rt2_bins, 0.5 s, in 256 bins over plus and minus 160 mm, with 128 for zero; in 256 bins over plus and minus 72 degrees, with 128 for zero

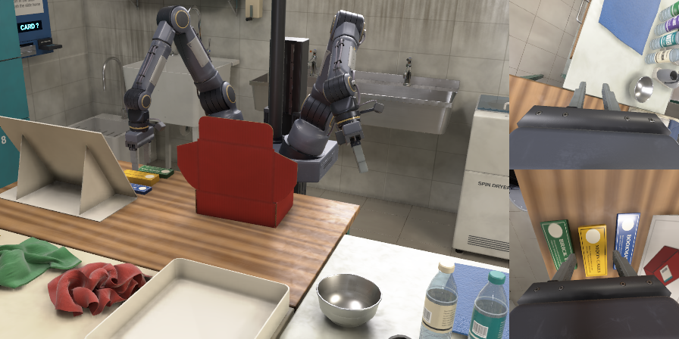R 400 -326 69, 0 0 -100, 100 6 0, 70. L 511 457 219, 26 42 -87, 90 23 38, 30. Base. Camera 1903 727 751, -86 -36 -36, -39 92 2

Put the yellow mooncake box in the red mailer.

0 128 128 128 128 128 128 94 110 82 119 82 145 114 185 128 128 128
